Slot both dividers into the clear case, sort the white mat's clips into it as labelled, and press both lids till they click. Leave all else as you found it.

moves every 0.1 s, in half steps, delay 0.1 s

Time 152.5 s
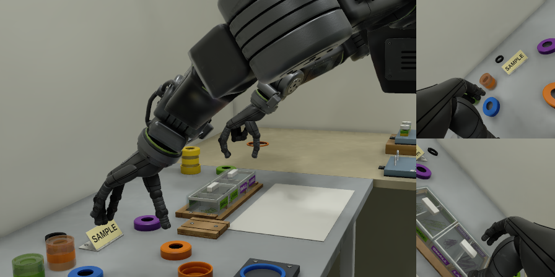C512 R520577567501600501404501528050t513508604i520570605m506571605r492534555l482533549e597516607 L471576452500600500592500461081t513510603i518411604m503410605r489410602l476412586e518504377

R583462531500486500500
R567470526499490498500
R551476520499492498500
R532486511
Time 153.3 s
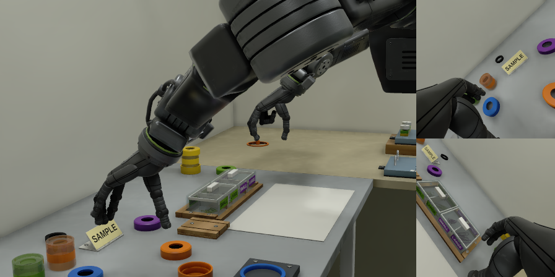C512 R536570573501600501402501519050t513508604i520570605m506571605r492534555l482533550e619504609 L471576452500600500592500461081t513510603i518411604m503410605r489410602l476412586e518504377

hold
hold
hold
hold
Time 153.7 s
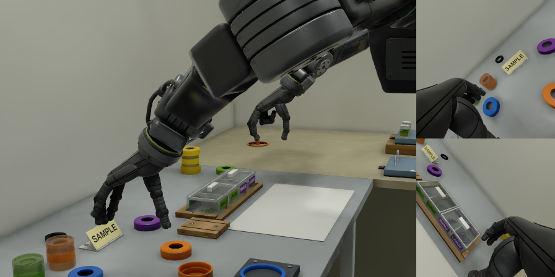C512 R536570573502600501402501519050t513508604i520570605m506571605r492534555l482533550e619504609 L472576452500600500592500461081t513510603i518411604m503410605r489410602l476412586e518504377

hold
hold
hold
hold
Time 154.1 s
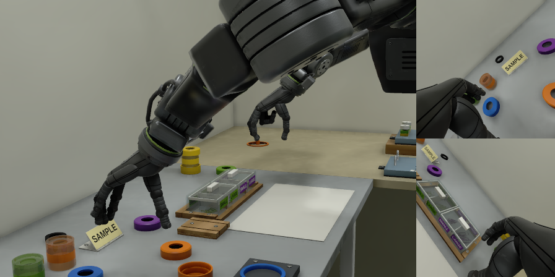C512 R536570573502600501402501519050t513508604i520570605m506571605r492534555l482533550e619504609 L472576452500600500592500461081t513510603i518411604m503410605r489410602l476412586e518504377

done
